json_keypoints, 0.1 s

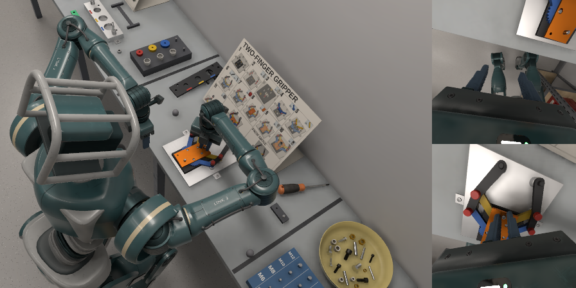R 445 -75 849, -1 0 -100, 31 -95 -1, 14. L 286 83 906, 0 0 -100, -26 -97 0, 65. Base. Camera -166 -463 1995, 47 27 -84, 65 -75 13
{"right": {"points": [446.3, -75.3, 969.1, 440.2, -58.8, 849.2, 450.8, -91.0, 849.0]}, "left": {"points": [285.7, 83.4, 1026.0, 274.7, 42.2, 906.1, 296.7, 124.4, 906.0]}, "base": [0.0, 0.0, 0.000]}

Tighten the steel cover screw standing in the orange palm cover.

{"right": {"points": [446.4, -75.2, 969.3, 438.4, -62.2, 849.4, 452.7, -87.6, 849.2]}, "left": {"points": [285.9, 83.6, 1026.0, 274.9, 42.3, 906.1, 297.0, 124.6, 906.0]}, "base": [0.0, 0.1, 0.000]}
